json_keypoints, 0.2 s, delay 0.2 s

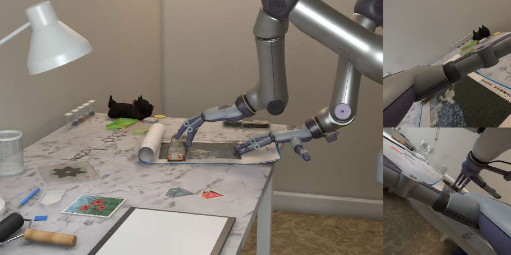R 412 236 698, 27 24 -93, 69 62 36, 106, tips 134 1 35, 32 151 115, 6 162 119, -21 152 115. L 547 351 760, 26 11 -96, -79 -55 -28, 105, tips 135 -4 37, 28 -108 138, 6 -143 131, -16 -102 134. Camera -645 1591 1284, 69 -68 -26, -70 -71 0
{"right": {"points": [379.5, 207.2, 810.0, 368.9, 196.9, 675.4, 455.7, 275.4, 721.1], "thumb": [134.1, 1.0, 34.8], "index": [32.4, 150.7, 114.8], "middle": [5.5, 161.6, 119.1], "ring": [-21.3, 151.7, 115.3]}, "left": {"points": [515.6, 338.1, 875.5, 497.9, 316.4, 743.1, 596.5, 385.3, 777.8], "thumb": [135.0, -4.2, 36.6], "index": [27.8, -108.5, 138.2], "middle": [5.5, -143.3, 130.9], "ring": [-16.4, -102.1, 133.7]}}

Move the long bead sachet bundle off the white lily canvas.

{"right": {"points": [380.7, 207.9, 806.6, 367.2, 195.2, 672.5, 455.1, 274.3, 715.0], "index": [32.6, 148.9, 117.0], "middle": [5.5, 158.0, 122.4], "ring": [-20.9, 150.5, 116.3]}, "left": {"points": [517.2, 338.3, 872.1, 499.4, 316.6, 739.8, 597.7, 385.3, 774.2], "thumb": [133.7, -0.6, 34.9], "index": [27.5, -107.8, 138.3], "middle": [5.5, -142.6, 131.5], "ring": [-16.3, -102.3, 133.6]}}
